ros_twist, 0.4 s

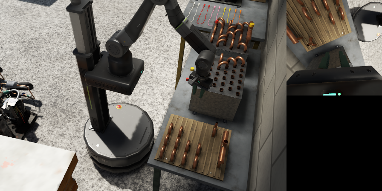R 548 -115 220, 0 1 -100, -94 34 0, 30. Base. Camera 601 -1128 1254, -23 64 -73, 94 33 0

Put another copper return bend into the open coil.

twist: {linear: {x: -0.066, y: -0.196, z: -0.120}, angular: {x: 0.01, y: 0.00, z: 0.63}}
gripper: {position: 0.030}
cmd_vel: {linear: {x: 0.000, y: 0.000}, angular: {z: 0.000}}
